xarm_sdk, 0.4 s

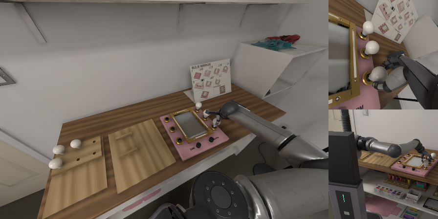R 243 -584 94, -1 2 -100, 39 -92 -2, 39, tips 11 15 104, 20 66 105, 5 66 104, -9 36 47. Base. Head -40 43. Camera 112 -56 600, 56 -47 -68, -64 -76 0
arm.set_servo_cartesian([242.9, -583.8, 93.9, -178.8, 0.1, 23.2])
arm.set_gripper_position(408)
arm.move_thumb(11.1, 14.9, 104.0)
arm.move_index(19.8, 66.1, 105.0)
arm.move_middle(4.8, 66.3, 104.4)
arm.move_ring(-8.6, 36.4, 47.1)
base.move(0.0, 0.0, 0.0)
head.move(-40.1, 42.9)

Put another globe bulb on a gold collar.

arm.set_servo_cartesian([244.1, -583.7, 93.2, -180.1, 0.1, -33.8])
arm.set_gripper_position(253)
arm.move_thumb(13.6, 30.4, 101.0)
arm.move_index(18.9, 58.4, 104.1)
arm.move_middle(4.9, 57.5, 102.7)
arm.move_ring(-8.6, 36.5, 47.1)
